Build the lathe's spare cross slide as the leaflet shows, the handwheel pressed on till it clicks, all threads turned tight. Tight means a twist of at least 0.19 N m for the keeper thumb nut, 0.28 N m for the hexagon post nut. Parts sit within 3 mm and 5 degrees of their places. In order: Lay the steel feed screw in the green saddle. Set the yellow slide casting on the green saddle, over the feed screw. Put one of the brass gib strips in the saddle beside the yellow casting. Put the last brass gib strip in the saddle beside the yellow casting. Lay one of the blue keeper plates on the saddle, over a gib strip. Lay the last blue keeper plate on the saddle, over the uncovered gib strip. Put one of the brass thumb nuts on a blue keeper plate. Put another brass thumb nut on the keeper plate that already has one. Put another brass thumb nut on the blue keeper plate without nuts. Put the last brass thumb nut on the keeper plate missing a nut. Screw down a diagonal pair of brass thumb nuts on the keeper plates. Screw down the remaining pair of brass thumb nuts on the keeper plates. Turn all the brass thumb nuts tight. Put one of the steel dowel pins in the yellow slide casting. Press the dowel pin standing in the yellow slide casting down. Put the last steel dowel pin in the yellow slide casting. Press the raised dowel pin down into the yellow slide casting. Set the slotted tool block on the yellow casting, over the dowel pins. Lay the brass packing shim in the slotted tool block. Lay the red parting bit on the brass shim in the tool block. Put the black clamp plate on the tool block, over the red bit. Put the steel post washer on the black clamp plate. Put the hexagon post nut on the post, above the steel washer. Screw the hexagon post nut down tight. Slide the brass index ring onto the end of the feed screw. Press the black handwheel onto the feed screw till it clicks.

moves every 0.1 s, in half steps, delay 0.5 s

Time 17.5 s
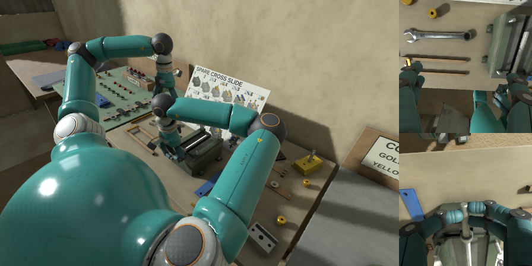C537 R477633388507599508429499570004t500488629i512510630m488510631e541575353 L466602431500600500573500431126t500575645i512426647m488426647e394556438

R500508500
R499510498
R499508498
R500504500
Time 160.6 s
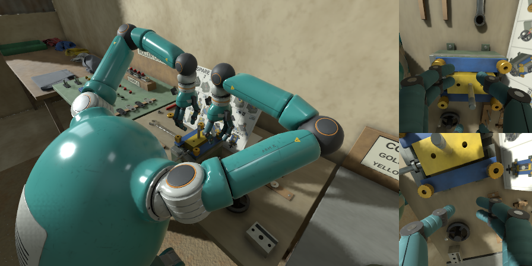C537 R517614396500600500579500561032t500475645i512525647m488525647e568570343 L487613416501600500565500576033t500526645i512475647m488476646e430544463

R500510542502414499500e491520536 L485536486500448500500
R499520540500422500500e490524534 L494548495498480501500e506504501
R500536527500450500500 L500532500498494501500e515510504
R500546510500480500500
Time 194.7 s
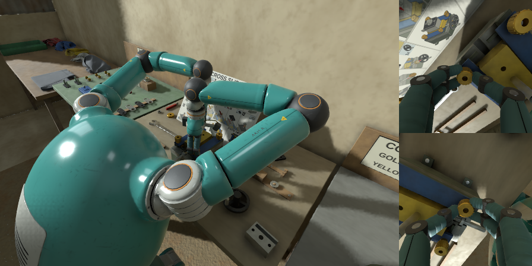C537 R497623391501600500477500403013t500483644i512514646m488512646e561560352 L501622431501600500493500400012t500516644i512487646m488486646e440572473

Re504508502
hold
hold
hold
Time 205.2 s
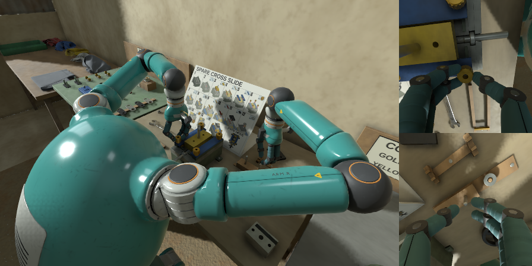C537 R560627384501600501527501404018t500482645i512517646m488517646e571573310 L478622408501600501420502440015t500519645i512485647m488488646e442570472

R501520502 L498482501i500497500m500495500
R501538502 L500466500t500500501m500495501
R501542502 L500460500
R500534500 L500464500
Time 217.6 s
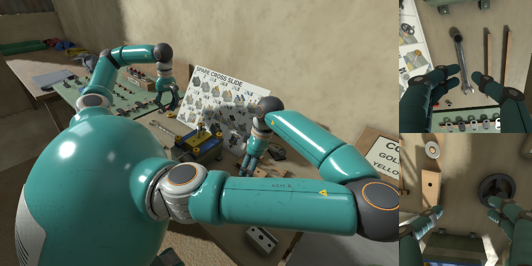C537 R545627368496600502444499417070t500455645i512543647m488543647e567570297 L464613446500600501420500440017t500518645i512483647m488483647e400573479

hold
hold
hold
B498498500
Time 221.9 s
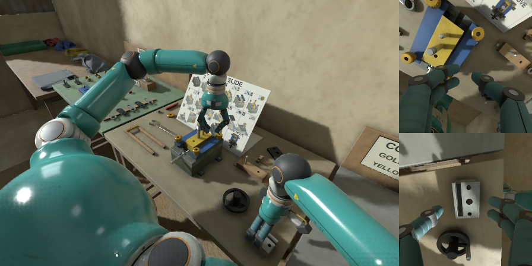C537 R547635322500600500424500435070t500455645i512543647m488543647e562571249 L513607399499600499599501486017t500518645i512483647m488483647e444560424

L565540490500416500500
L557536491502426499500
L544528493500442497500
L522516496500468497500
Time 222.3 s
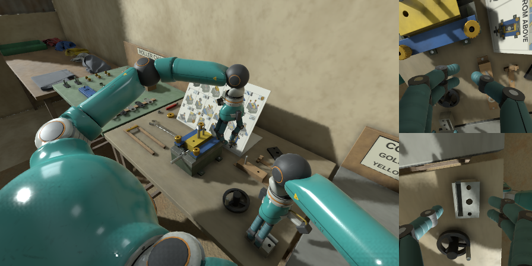C537 R547635322500600500424500435070t500455645i512543647m488543647e562571249 L528616397499600499585501552017t500518645i512483647m488483647e457563416

hold
L500500500500498500500
hold
hold
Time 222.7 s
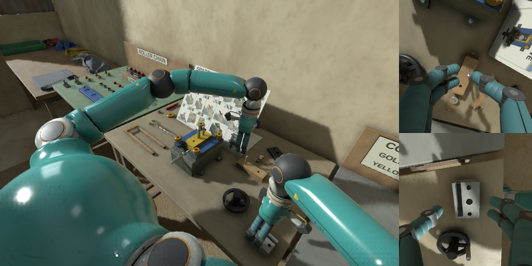C537 R547635322500600500424500435070t500455645i512543647m488543647e562571249 L542624395499600499538501592017t500518645i512483647m488483647e469568405

L501520502
L500538503502500499500
L498544501
L501534502
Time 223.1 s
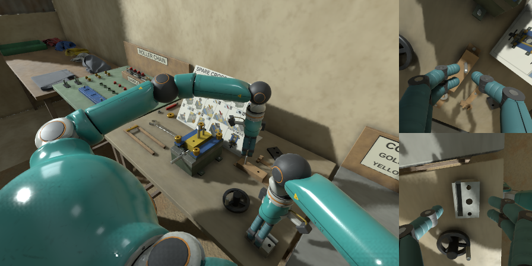C537 R547634322500600500424500435070t500455645i512543647m488543647e562571249 L545626395500600499524501597017t500518645i512483647m488483647e471570403

L500520500
hold
hold
Lt500496500i500505500m500504500
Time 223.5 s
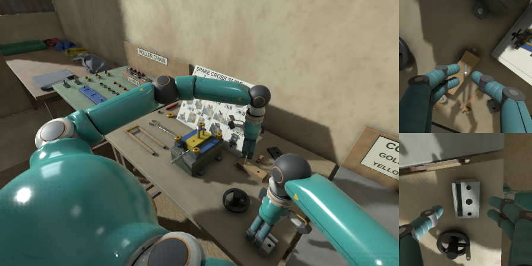C537 R547635322500600500424500435070t500455645i512543647m488543647e562571249 L545631395500600499524501597017t500518645i512483647m488483647e471572404

Lt500495500i500506500m500505500
Lt500495500i500506500m500505500
Lt500495500i500506500m500505500
Lt500495500i500506500m500505500
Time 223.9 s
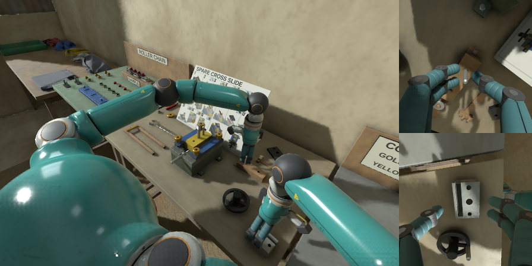C537 R547635322500600500424500436070t500455645i512543647m488543647e562571249 L545635395500600500524500597017t500518645i512483647m488483647e471574404

Lt500495500i500506499m500505500
L500494500t500495500m500505500
L498466501t500498499m500502499
L491434501500498500500t500497498i500502499m500504498
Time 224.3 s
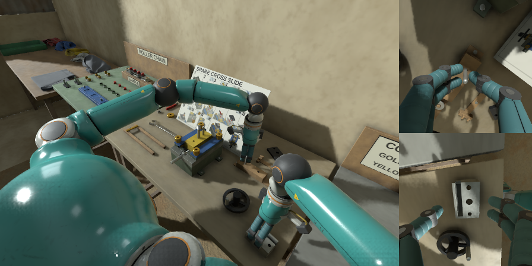C537 R547635322500600500424500436070t500455645i512543647m488543647e562571249 L545635395500600499524500597008t500514645i512488647m488487647e471574404

L466420507500490500500m500504497
L438422513500482500500t500495498i500504499m500506498e444438543
L424430518500478500500e432440549
L417432518498476501500e427444546
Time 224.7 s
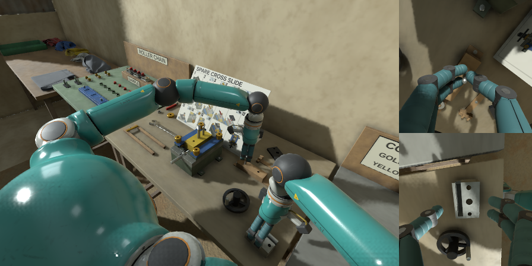C537 R547635322500600500424500435070t500455645i512543647m488543647e562571249 L545635395500600499524500597000t500509646i512494647m488490648e471574404

L417434518498476501500
L417436518500476503500
L415434519500474503500
L417436518498476501500
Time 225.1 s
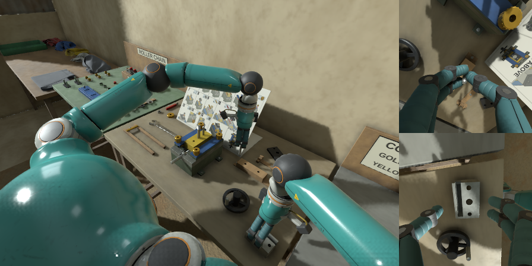C537 R547635322500600500424500435070t500455645i512543647m488543647e562571249 L535617397501600500515500599000t500508645i512497646m488491647e464564409

L412438519500476500500
L414454518501476502500
L431502513498478501500
L449552512498484501500
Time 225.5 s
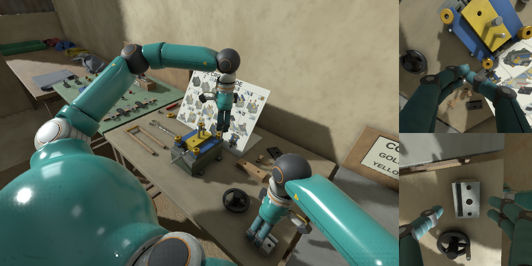C537 R547635322500600500424500435070t500455645i512543647m488543647e562571249 L519604400501600500499500600000t500508645i512498646m488491647e447552418

L474578509
L493576500
L500546497
hold
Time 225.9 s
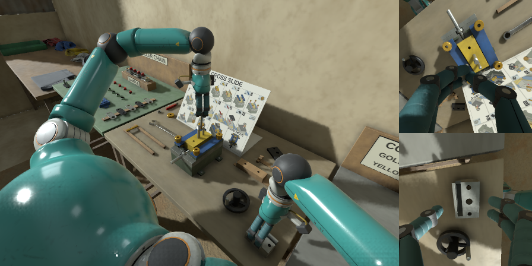C537 R547634322500600500424500435070t500455645i512543647m488543647e562571249 L498592404501600501478500597000t500508645i512498646m488491647e429545423

L500500500
hold
hold
L500502503500500493500
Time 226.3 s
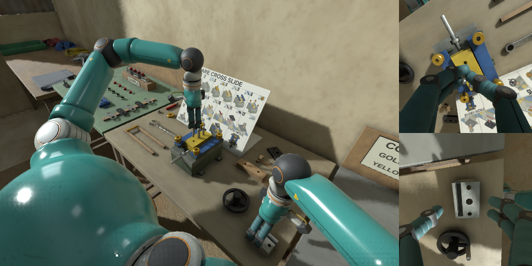C537 R547635322500600500424500436070t500455645i512543647m488543647e562571249 L493606405501600500473500596000t500508645i512498646m488491647e422550428

L497506502499500488500
L495508504499500486500
L497510502498500487500
L498510501499500491500
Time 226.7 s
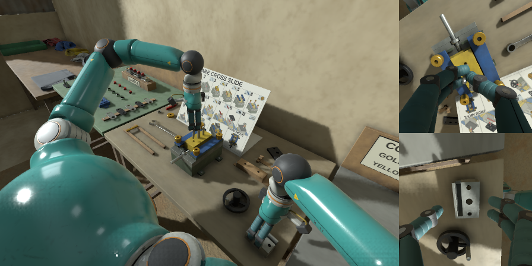C537 R547635322500600500424500435070t500455645i512543647m488543647e562571249 L493608405501600500473500596000t500508645i512498646m488491647e422551429

L500508500t500496499m500507498
L500508500
L500510500
L500500500
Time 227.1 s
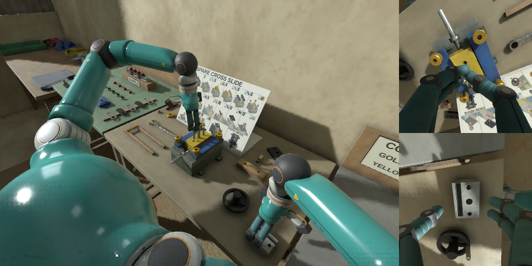C537 R547635322500600500424500435070t500455645i512543647m488543647e562571249 L492609406510600500473503596000t500508645i512498646m488491647e418552430

hold
hold
hold
hold
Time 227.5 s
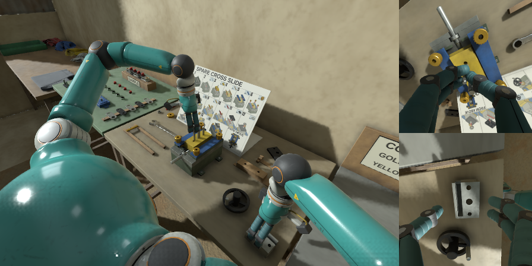C537 R547635322500600500424500436070t500455645i512543647m488543647e562571249 L492611406513599500473504596000t500508646i512498646m488491647e415553431

hold
L501494502
L501490502
hold
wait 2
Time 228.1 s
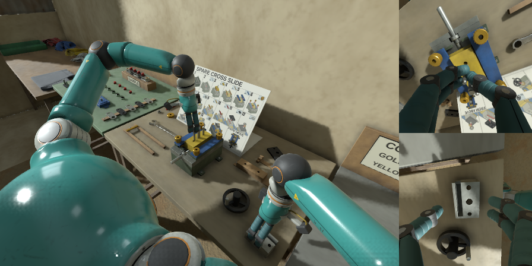C537 R547635322500600500424500435070t500455645i512543647m488543647e562571249 L492610406512599500473504596000t500509646i512498646m488491648e416553431

L500502500498500501500
L499504498498500504500
L500506497
L500508497500500503500
L500510500
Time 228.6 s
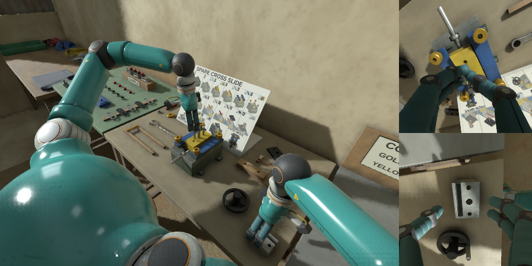C537 R547635322500600500424500435070t500455645i512543647m488543647e562571249 L492609406512599500473504596000t500509646i512498646m488491648e416553431

L498508501
L500500500
hold
hold
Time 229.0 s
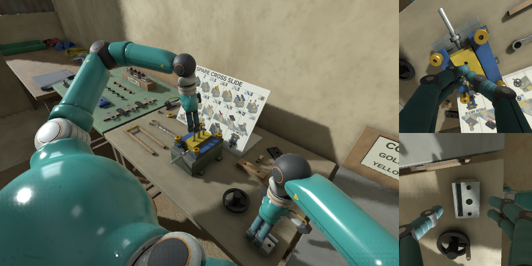C537 R547635322500600500424500435070t500455645i512543647m488543647e562571249 L492610405510599498473504596000t500509646i512498646m488491648e417553431

hold
hold
hold
L500496500
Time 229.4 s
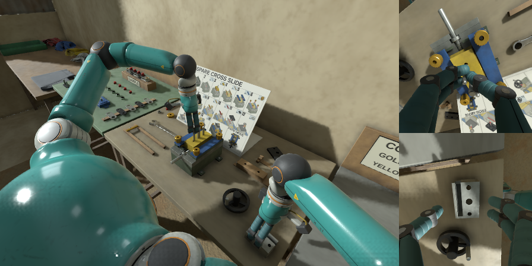C537 R547635322500600500424500435070t500455645i512543647m488543647e562571249 L492611405510600498473504596000t500509646i512498646m488491648e417554431

L500492500
L500492500
hold
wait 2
L500502500497500502500
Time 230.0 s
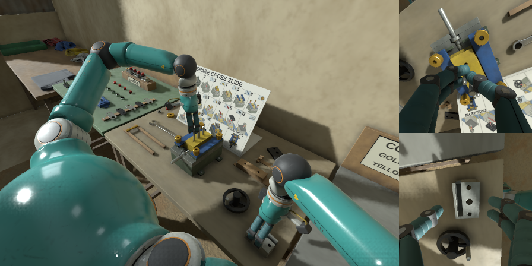C537 R547635322500600500424500435070t500455645i512543647m488543647e562571249 L492611405510600498473504596000t500509646i512498646m488491648e417554431

L500506500494500505500
L500510500
L500512500
L500508500
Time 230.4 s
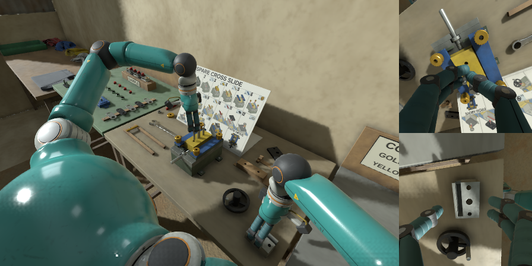C537 R547635322500600500424500435070t500455645i512543647m488543647e562571249 L492610405510600498473504596000t500509646i512498646m488491648e417553431

L500500500
hold
hold
hold
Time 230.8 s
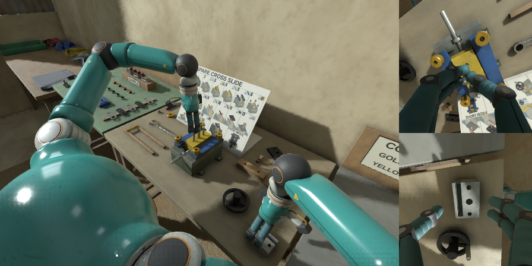C537 R547635322500600500424500435070t500455645i512543647m488543647e562571249 L492611405508600495473507596000t500509646i512498646m488491648e418554431

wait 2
Lt500497499m500506497
L500500500498500501500t500498500i500501500m500503499
Lt500501500i500499500m500499500
Lt500501500i500498500m500498500
Lt500503500i500497500m500497500
Lt500504500i500495500m500496500
Lt500508499i500489500m500493499
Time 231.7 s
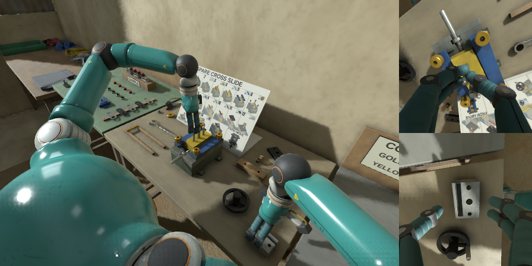C537 R547635322500600500424500435070t500455645i512543647m488543647e562571249 L492611405508600495473506596000t500509646i512498646m488491648e418554431

Lt500506499i500489500m500495499
Li500492501
Lt500501500m500499500
Li500498501
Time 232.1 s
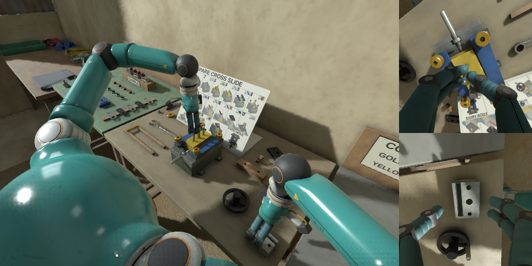C537 R547635322500600500424500435070t500455645i512543647m488543647e562571249 L492611405507600495473507596001t500511646i512496646m488489648e418555431

L500486500
L502462499
L504458492516500505500
L509476481539498516500m500501500
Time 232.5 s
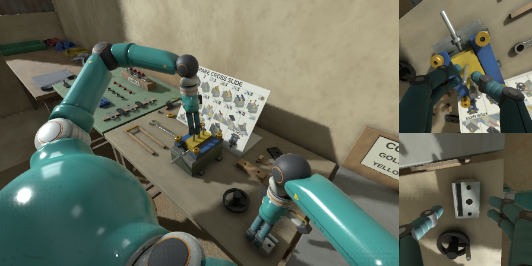C537 R547635322500600500424500435070t500455645i512543647m488543647e562571249 L492611405507600495473507596015t500517645i512486646m488484647e418555431

L514490475550498521500
L514496478548498519500
L507498485534500513500
L501500494515500507500
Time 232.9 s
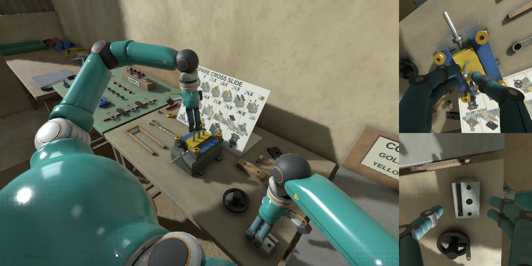C537 R547635322500600500424500435070t500455645i512543647m488543647e562571249 L492606405507600496473506596016t500518646i512484647m488483647e418553431

L500500500
hold
hold
L500508497
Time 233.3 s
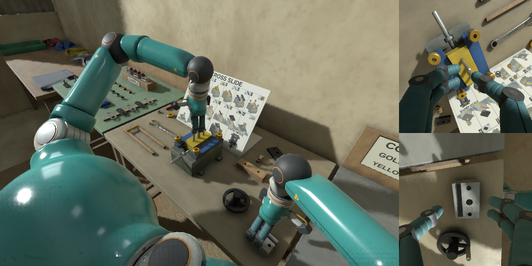C537 R547635322500600500424500436070t500455645i512543647m488543647e562571249 L495604401493595530473469591016t500518646i512484647m488484647e433544421

L500520497
L502526499
L501522502
L500516500
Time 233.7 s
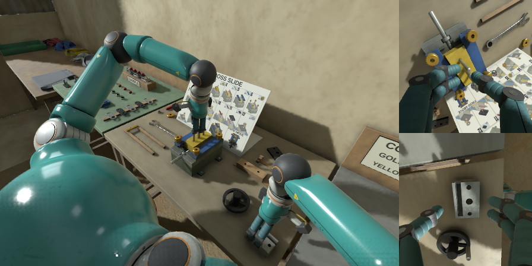C537 R547635322500600500424500435070t500455645i512543647m488543647e562571249 L495604401491594533474466590016t500518646i512484647m488484647e436543418

L500516500
L498520501t500499500
L500524503
L500526503
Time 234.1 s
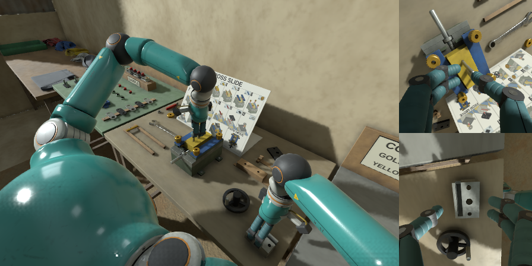C537 R547635322500600500424500435070t500455645i512543647m488543647e562571249 L495607401491594533474466590016t500518646i512484647m488484647e437545419

L498530501
L497534502e501508504
L498536504
L500536503
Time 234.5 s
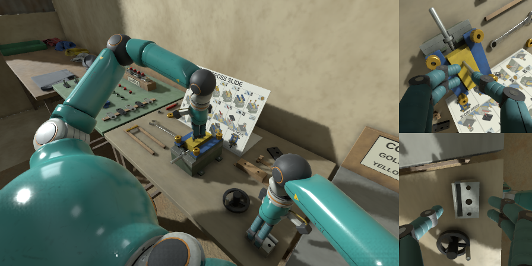C537 R547634322500600500424501436070t500455645i512543647m488543647e562571249 L495609401491594533474466590016t500518645i512484647m488484647e438545419

L500536503t500498502
L497532502
L497528502t500497502
hold
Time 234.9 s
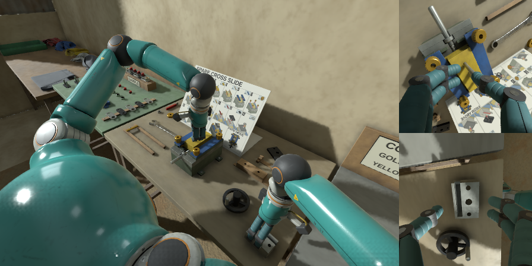C537 R547635322500600500424500435070t500455645i512543647m488543647e562571249 L495612401491594534474465590016t500518645i512484647m488484647e438546419

L498530504
Lt500496501
R500514503 L498516504
R498536504 L498496504
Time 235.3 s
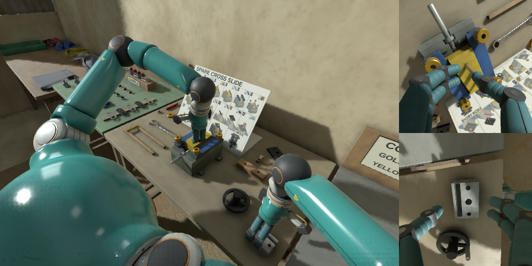C537 R547634322500600501424501435070t500455645i512543647m488543647e562571249 L495614400492593535473464590017t500519645i512484647m488484647e439546419

R498546504500502500500 L498488504t500496500
R500542503
R500528500 Lt500499500
Lt500502499
R500502500
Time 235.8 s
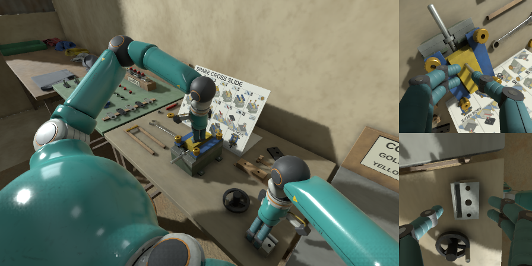C537 R547637322500600500424500436070t500455645i512543647m488543647e562572249 L495613401491593534474464590015t500517646i512484647m488484647e439546419

L500500500
Rt500501500i500499500m500499500
Rt500509500i500491500m500491500 Lt500501500
Rt500512500i500488500m500488500
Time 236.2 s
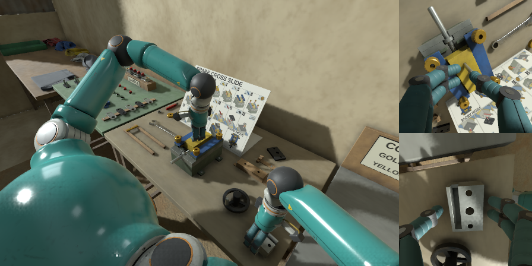C537 R546645322500600500423500436070t500455645i512543647m488543647e563574250 L495612401491594533474466590013t500514646i512484647m488484647e438546419

Rt500512500i500488500m500488500
Rt500512500i500488500m500488500
Rt500504499i500497499m500497499
Rt500517494i500487496m500486496
Rt500532486i500475491m500474491
